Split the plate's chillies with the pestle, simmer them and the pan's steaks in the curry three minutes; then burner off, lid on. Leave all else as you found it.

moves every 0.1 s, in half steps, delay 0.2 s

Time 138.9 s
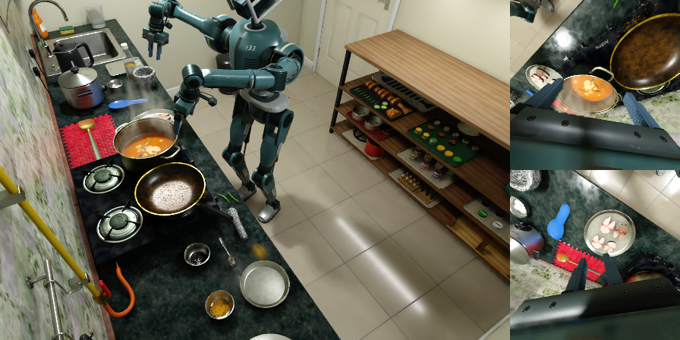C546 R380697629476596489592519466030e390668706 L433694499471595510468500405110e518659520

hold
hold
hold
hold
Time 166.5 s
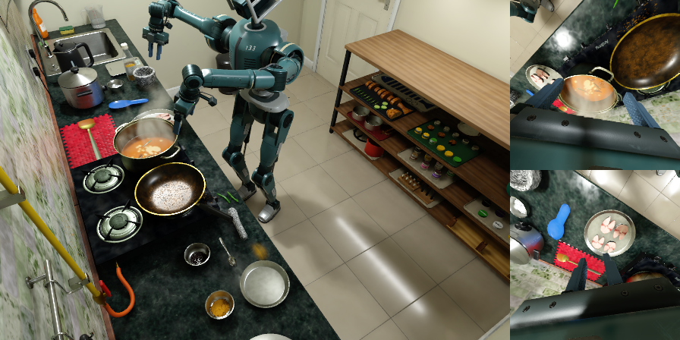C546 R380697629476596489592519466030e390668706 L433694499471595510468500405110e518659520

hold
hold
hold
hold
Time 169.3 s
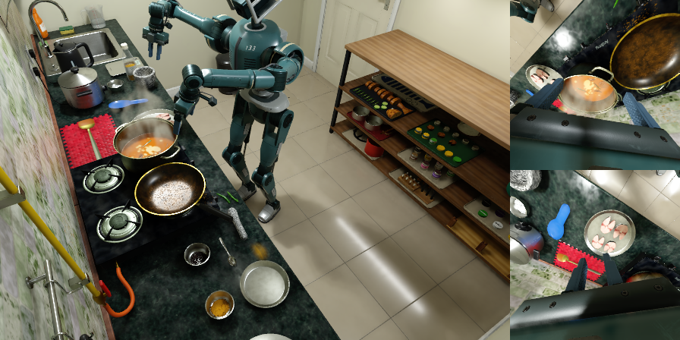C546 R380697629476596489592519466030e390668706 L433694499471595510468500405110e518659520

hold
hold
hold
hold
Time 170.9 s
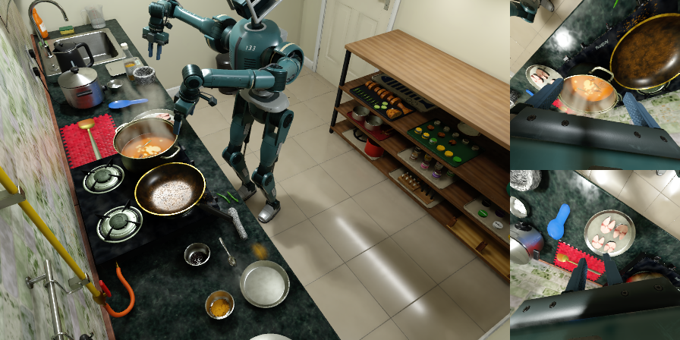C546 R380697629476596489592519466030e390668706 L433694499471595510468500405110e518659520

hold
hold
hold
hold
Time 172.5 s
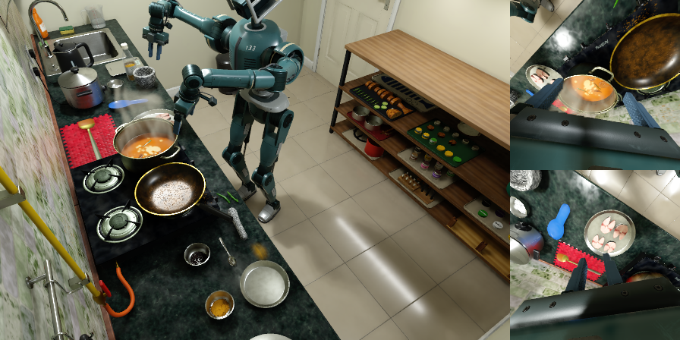C546 R380697629476596489592519466030e390668706 L433694499471595510468500405110e518659520

hold
hold
hold
hold
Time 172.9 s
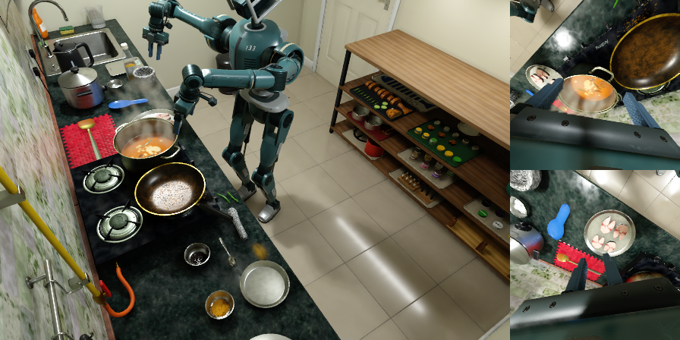C546 R380697629476596489592519466030e390668706 L433694499471595510468500405110e518659520

hold
hold
hold
hold
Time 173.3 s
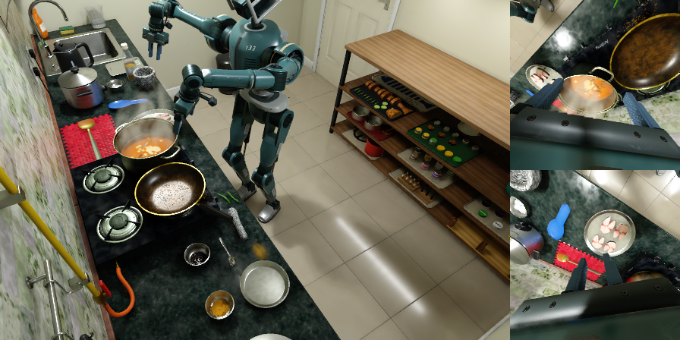C546 R380697629476596489592519466030e390668706 L433694499471595510468500405110e518659520

hold
hold
hold
hold
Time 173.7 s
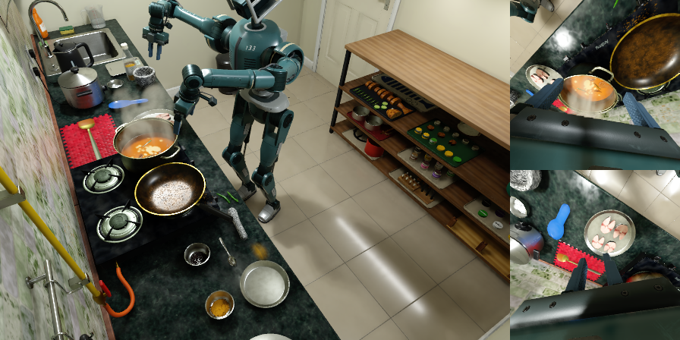C546 R380697629476596489592519466030e390668706 L433694499471595510468500405110e518659520

hold
hold
hold
hold
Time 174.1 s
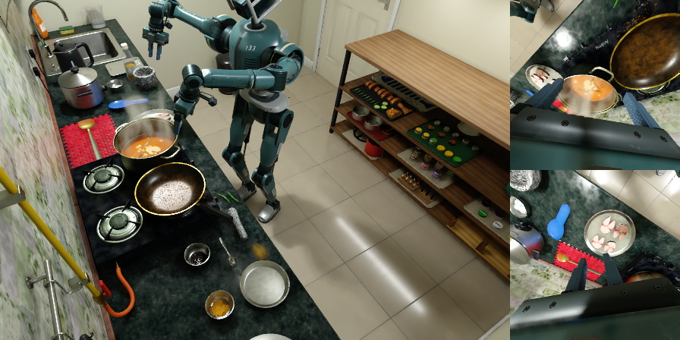C546 R380697629476596489592519466030e390668706 L433694499471595510468500405110e518659520

hold
hold
hold
hold
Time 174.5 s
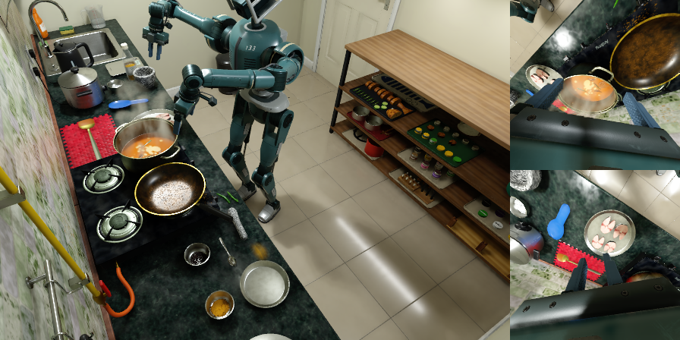C546 R380697629476596489592519466030e390668706 L433694499471595510468500405110e518659520

hold
hold
hold
hold
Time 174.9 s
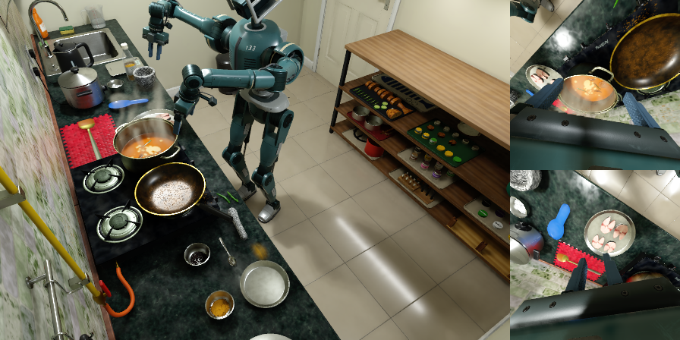C546 R380697629476596489592519466030e390668706 L433694499471595510468500405110e518659520

hold
hold
hold
hold
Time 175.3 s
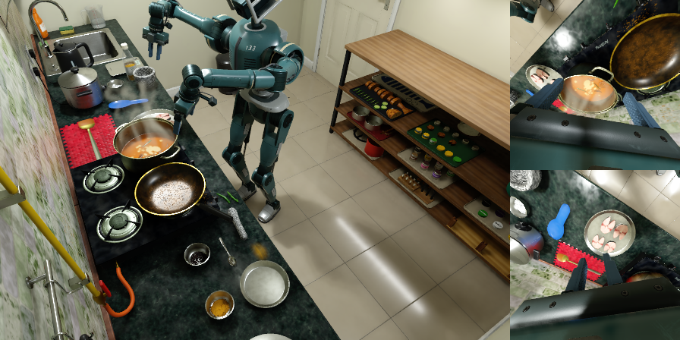C546 R380697629476596489592519466030e390668706 L433694499471595510468500405110e518659520

hold
hold
hold
hold
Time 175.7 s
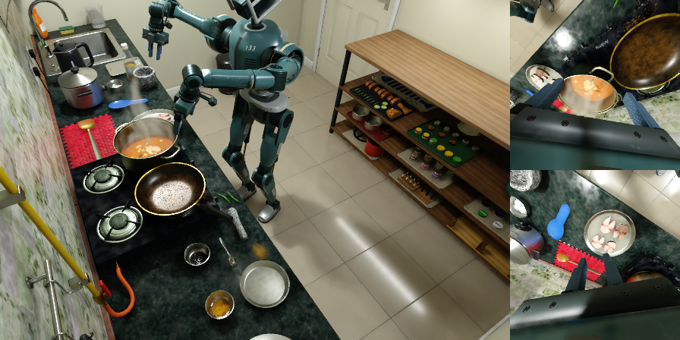C546 R380697629476596489592519466030e390668706 L433694499471595510468500405110e518659520

hold
hold
hold
hold
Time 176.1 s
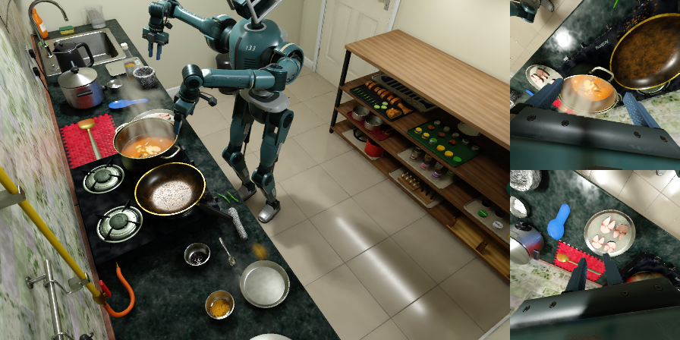C546 R380697629476596489592519466030e390668706 L433694499471595510468500405110e518659520

hold
hold
hold
hold
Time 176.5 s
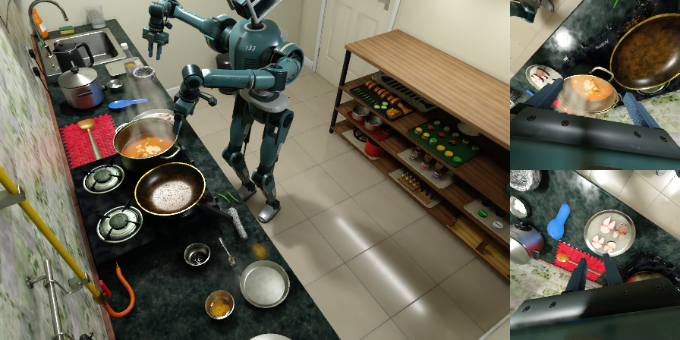C546 R380697629476596489592519466030e390668706 L433694499471595510468500405110e518659520

hold
hold
hold
hold
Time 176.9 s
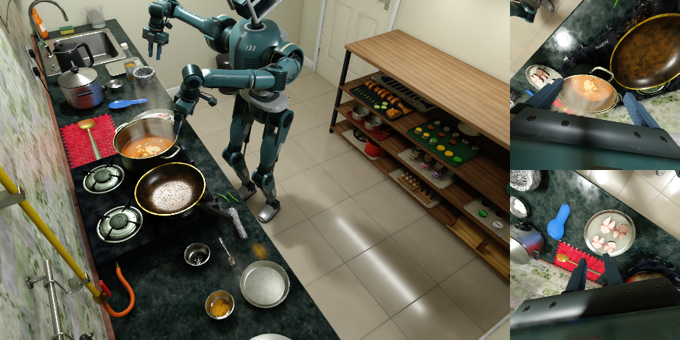C546 R380697629476596489592519466030e390668706 L433694499471595510468500405110e518659520

hold
hold
hold
hold
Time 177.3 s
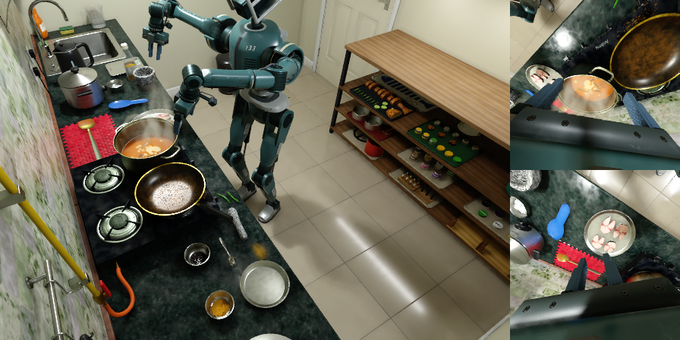C546 R380697629476596489592519466030e390668706 L433694499471595510468500405110e518659520

hold
hold
hold
hold
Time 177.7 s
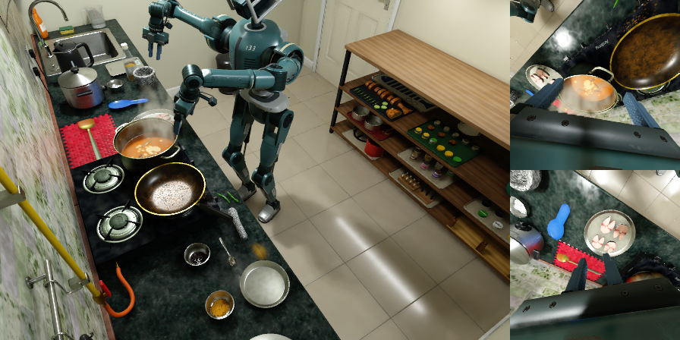C546 R380697629476596489592519466030e390668706 L433694499471595510468500405110e518659520

hold
hold
hold
hold
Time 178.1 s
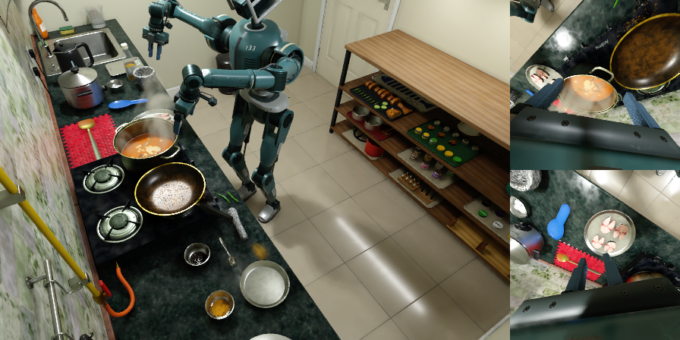C546 R380697629476596489592519466030e390668706 L433694499471595510468500405110e518659520

hold
hold
hold
hold
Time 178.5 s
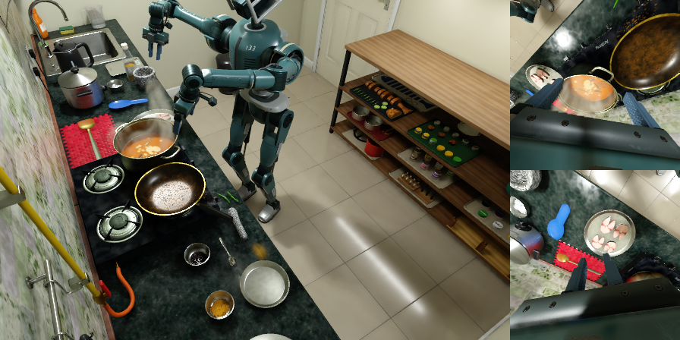C546 R380697629476596489592519466030e390668706 L433694499471595510468500405110e518659520

hold
hold
hold
hold
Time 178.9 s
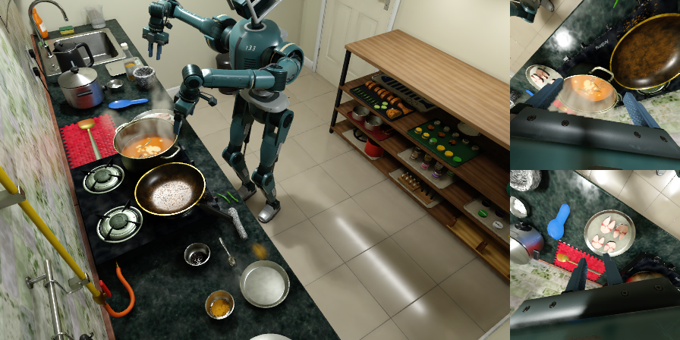C546 R380697629476596489592519466030e390668706 L433694499471595510468500405110e518659520

hold
hold
hold
hold
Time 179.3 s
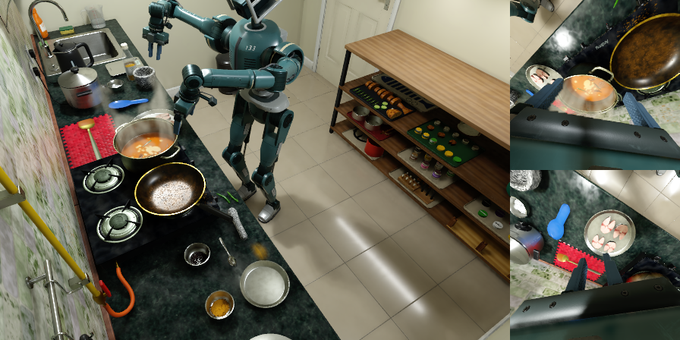C546 R380697629476596489592519466030e390668706 L433694499471595510468500405110e518659520

hold
hold
hold
hold
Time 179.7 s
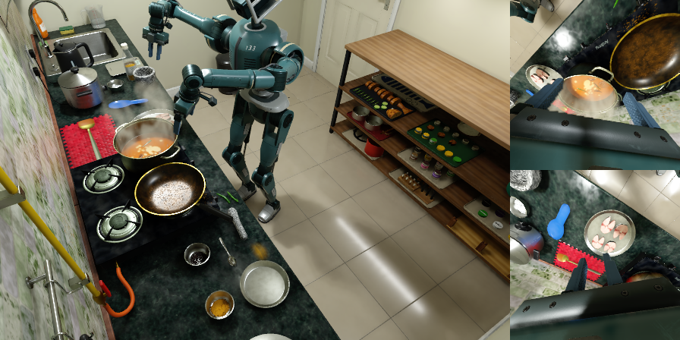C546 R380697629476596489592519466030e390668706 L433694499471595510468500405110e518659520

hold
hold
hold
hold
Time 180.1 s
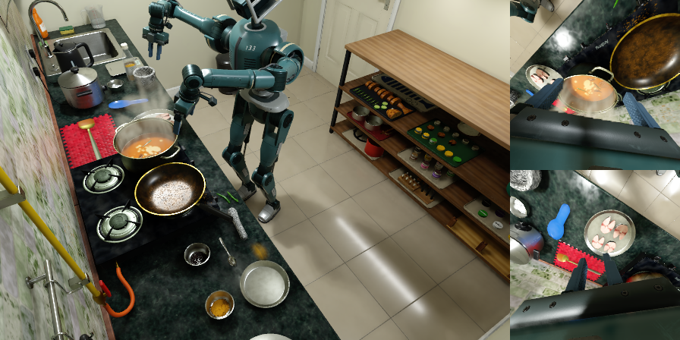C546 R380697629476596489592519466030e390668706 L433694499471595510468500405110e518659520

hold
hold
hold
hold
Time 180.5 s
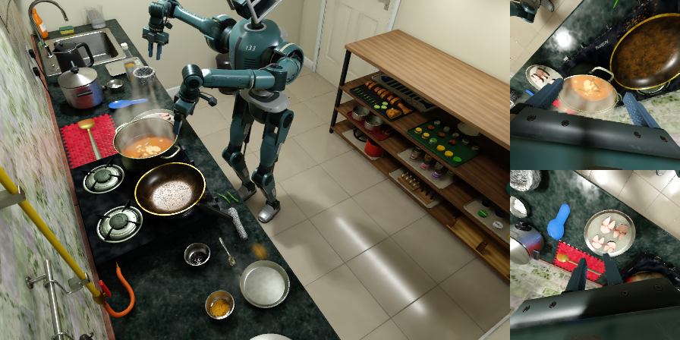C546 R380697629476596489592519466030e390668706 L433694499471595510468500405110e518659520

hold
hold
hold
hold
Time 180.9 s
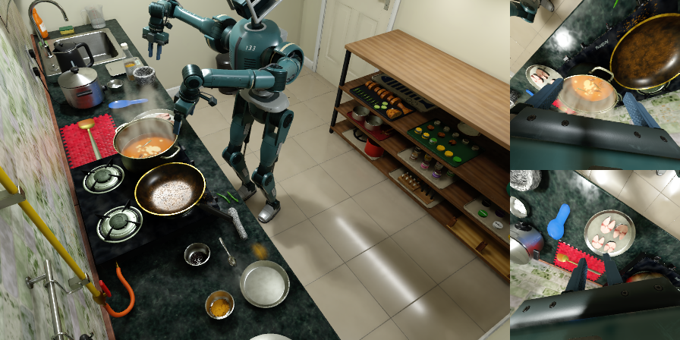C546 R380697629476596489592519466030e390668706 L433694499471595510468500405110e518659520

hold
hold
hold
hold
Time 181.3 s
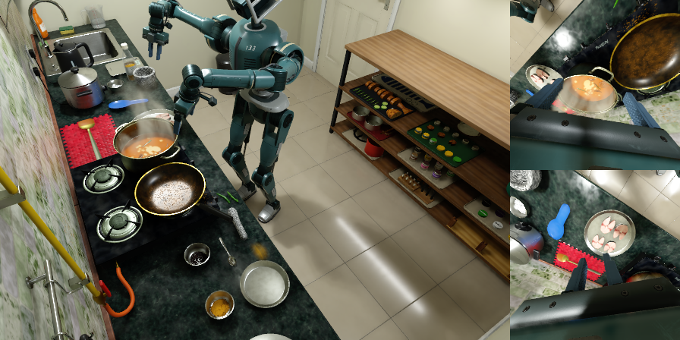C546 R380697629476596489592519466030e390668706 L433694499471595510468500405110e518659520

hold
hold
hold
hold
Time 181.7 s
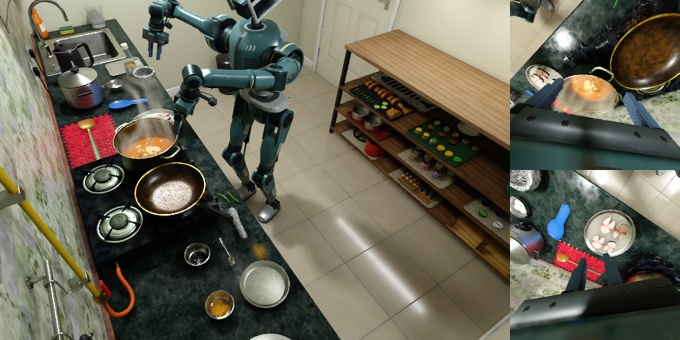C546 R380697629476596489592519466030e390668706 L433694499471595510468500405110e518659520

hold
hold
hold
hold
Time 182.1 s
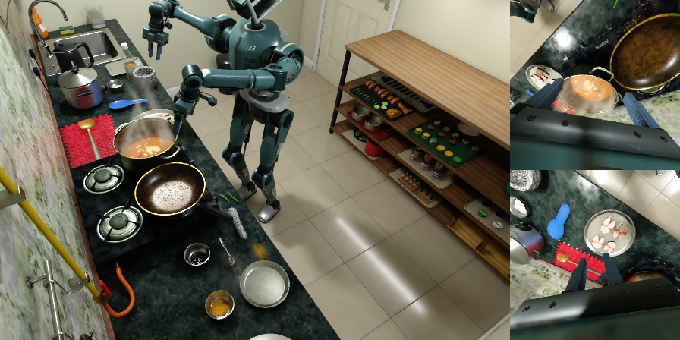C546 R380697629476596489592519466030e390668706 L433694499471595510468500405110e518659520

hold
hold
hold
hold
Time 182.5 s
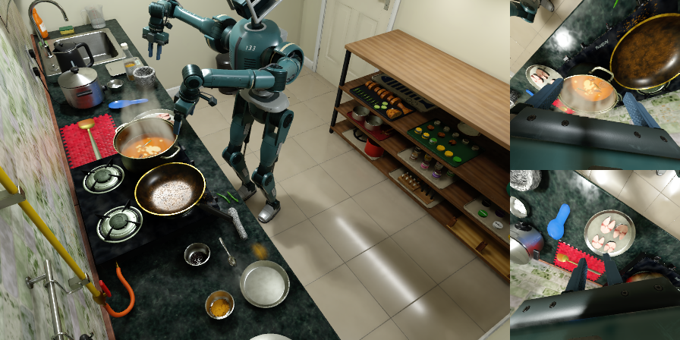C546 R380697629476596489592519466030e390668706 L433694499471595510468500405110e518659520

hold
hold
hold
hold
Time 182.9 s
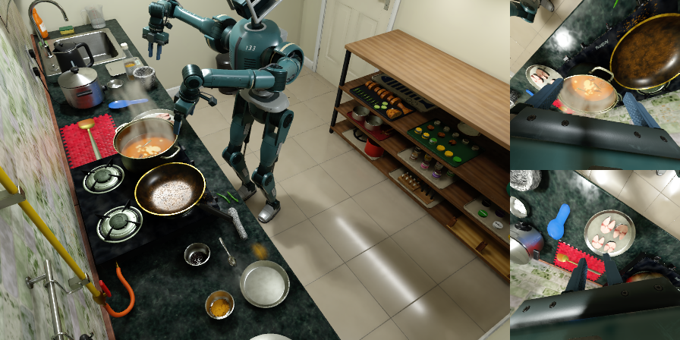C546 R380697629476596489592519466030e390668706 L433694499471595510468500405110e518659520

hold
hold
hold
hold
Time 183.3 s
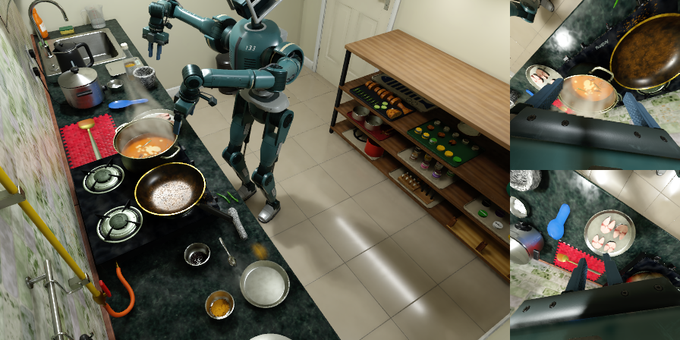C546 R380697629476596489592519466030e390668706 L433694499471595510468500405110e518659520

hold
hold
hold
hold
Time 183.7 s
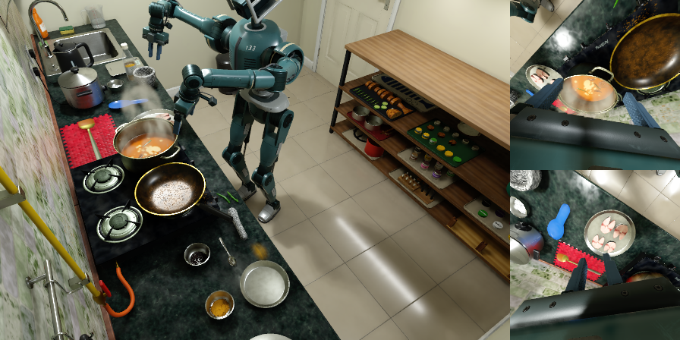C546 R380697629476596489592519466030e390668706 L433694499471595510468500405110e518659520

hold
hold
hold
hold
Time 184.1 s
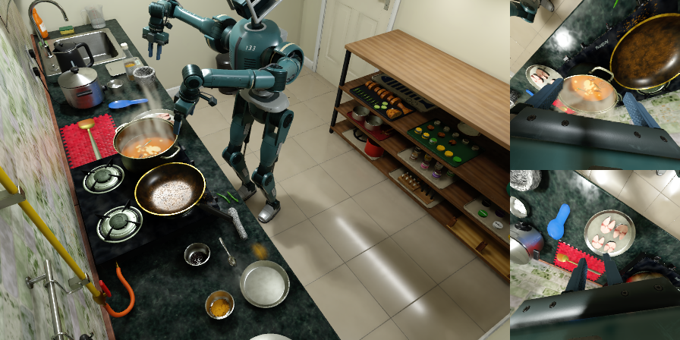C546 R380697629476596489592519466030e390668706 L433694499471595510468500405110e518659520

hold
hold
hold
hold
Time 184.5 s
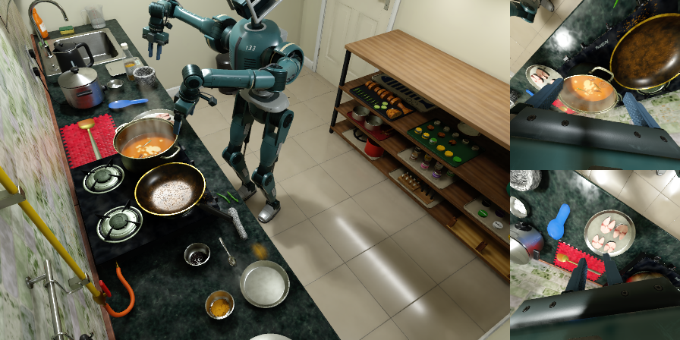C546 R380697629476596489592519466030e390668706 L433694499471595510468500405110e518659520

hold
hold
hold
hold
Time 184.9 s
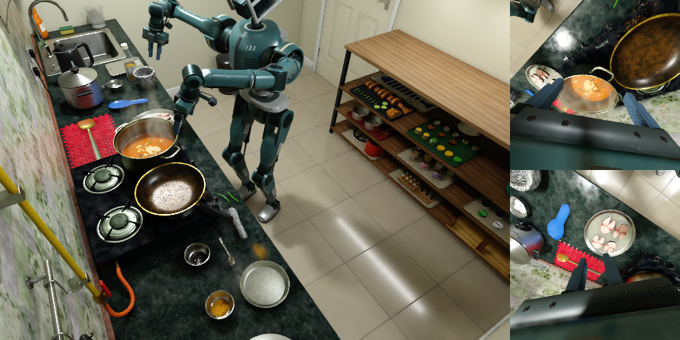C546 R380697629476596489592519466030e390668706 L433694499471595510468500405110e518659520

hold
hold
hold
hold
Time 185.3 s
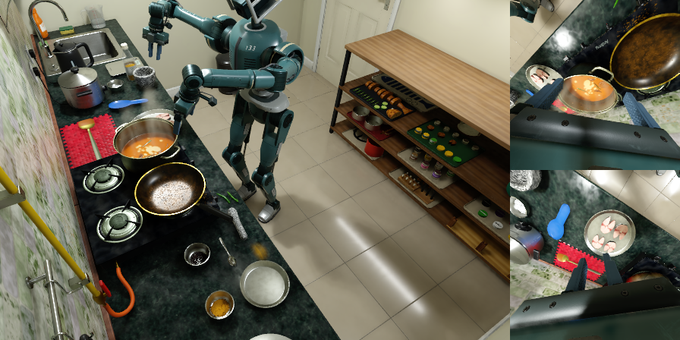C546 R380697629476596489592519466030e390668706 L433694499471595510468500405110e518659520

hold
hold
hold
hold
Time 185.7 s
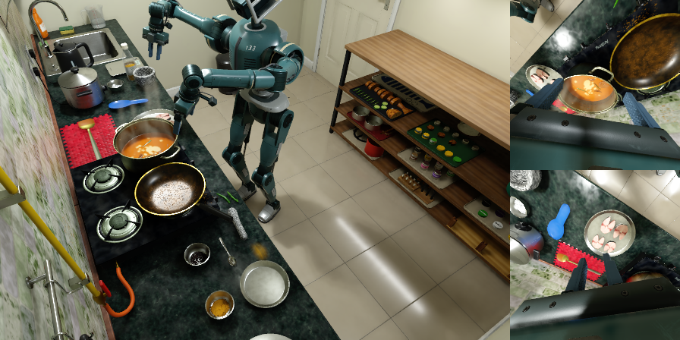C546 R380697629476596489592519466030e390668706 L433694499471595510468500405110e518659520

hold
hold
hold
hold
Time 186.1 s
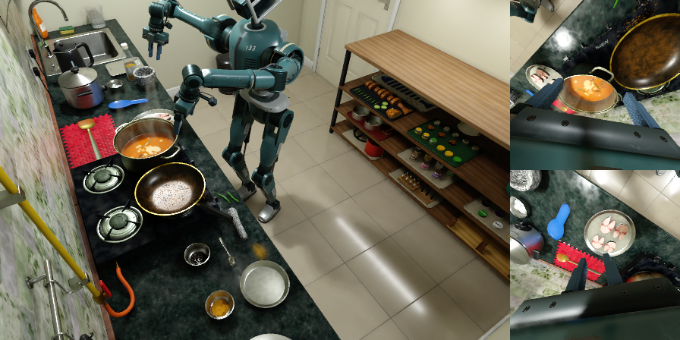C546 R380697629476596489592519466030e390668706 L433694499471595510468500405110e518659520

hold
hold
hold
hold
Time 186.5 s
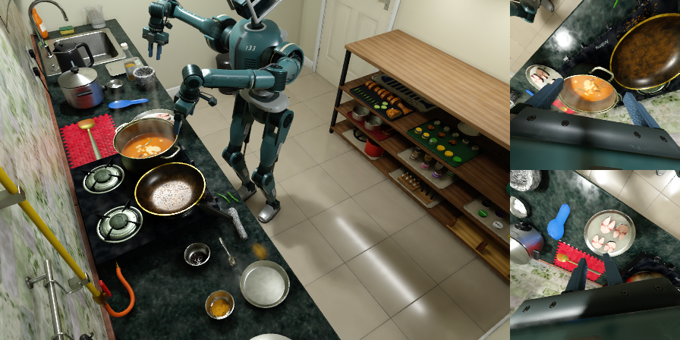C546 R380697629476596489592519466030e390668706 L433694499471595510468500405110e518659520

hold
hold
hold
hold
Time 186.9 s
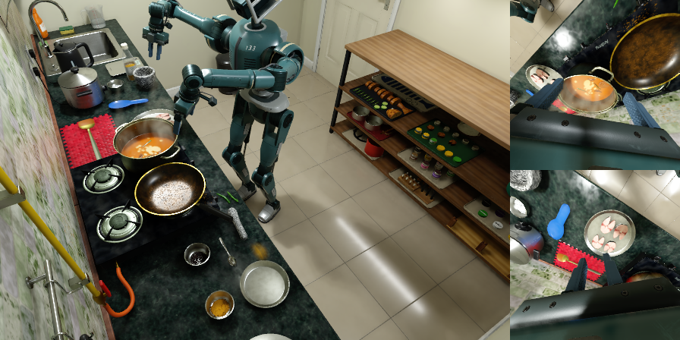C546 R380697629476596489592519466030e390668706 L433694499471595510468500405110e518659520

hold
hold
hold
hold
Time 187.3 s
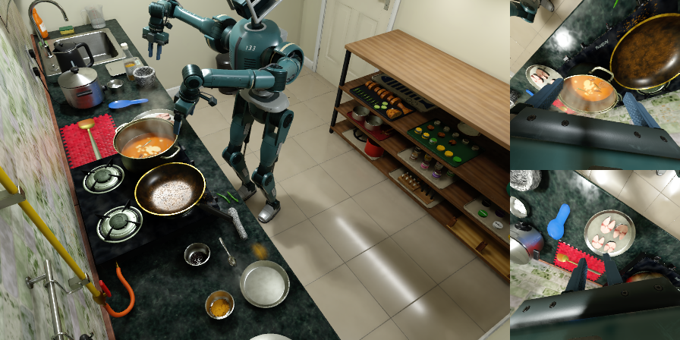C546 R380697629476596489592519466030e390668706 L433694499471595510468500405110e518659520

hold
hold
hold
hold
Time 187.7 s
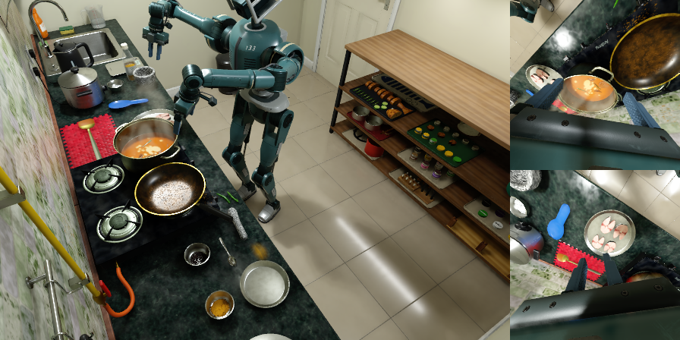C546 R380697629476596489592519466030e390668706 L433694499471595510468500405110e518659520

hold
hold
hold
hold
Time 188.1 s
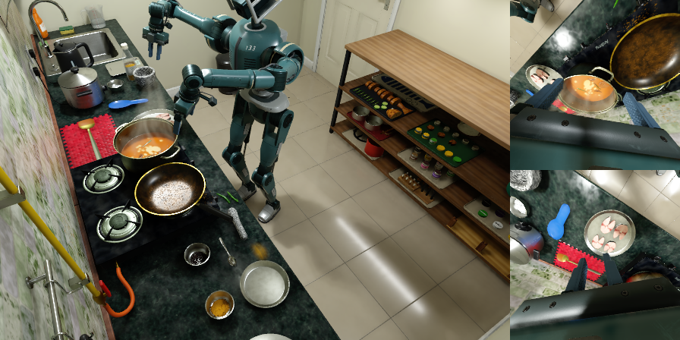C546 R380697629476596489592519466030e390668706 L433694499471595510468500405110e518659520

hold
hold
hold
hold
